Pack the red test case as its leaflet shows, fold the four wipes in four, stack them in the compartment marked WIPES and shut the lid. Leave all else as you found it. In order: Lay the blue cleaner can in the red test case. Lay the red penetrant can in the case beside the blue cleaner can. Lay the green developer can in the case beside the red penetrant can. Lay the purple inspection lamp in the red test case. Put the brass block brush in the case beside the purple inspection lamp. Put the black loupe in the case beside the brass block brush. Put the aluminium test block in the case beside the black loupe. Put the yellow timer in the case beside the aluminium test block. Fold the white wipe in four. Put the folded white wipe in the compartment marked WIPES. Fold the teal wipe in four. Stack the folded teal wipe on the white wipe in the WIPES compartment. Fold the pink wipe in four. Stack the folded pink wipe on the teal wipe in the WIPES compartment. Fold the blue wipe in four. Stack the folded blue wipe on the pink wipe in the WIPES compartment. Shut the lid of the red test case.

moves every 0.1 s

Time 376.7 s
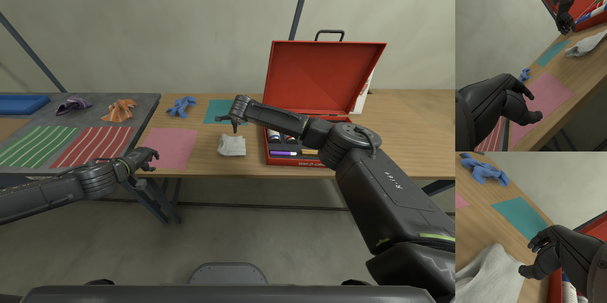C549 R507611381500600508500492600036t513515604i517564605m504563605r489564602l477566591e568565308 L435609330506594534484534407015t513480605i513441605m505463562r492466556l482467550e371556247 E500549

R500515494498500501500
R500519493497500501500
R500522493497500500500
R500523493497500500500
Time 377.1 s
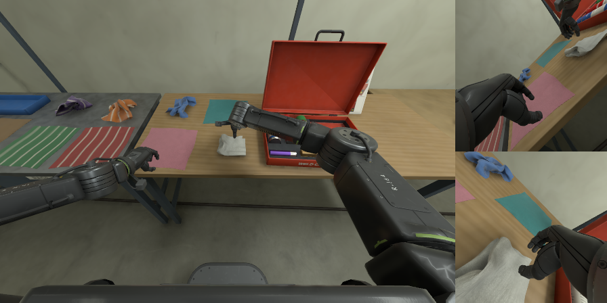C549 R507617379500600505501495600036t513515604i517564605m504563605r489564602l477566591e568568307 L435609330506594534484534407015t513480605i513441605m505463562r492466556l482467550e371556247 E500549

R500523493497500500500
R500522493497500500500
R500518494497500500500
R501514495
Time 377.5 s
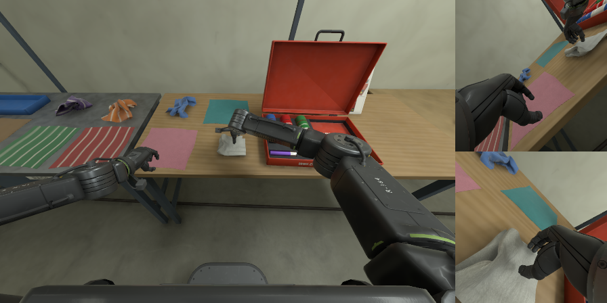C549 R507624377500600502501498600036t513515604i517564605m504563605r489564602l477566591e567571306 L435609330506594534484534407015t513480605i513441605m505463562r492466556l482467550e371556247 E500549

R501510497
R501508498
R500507499
R500506499
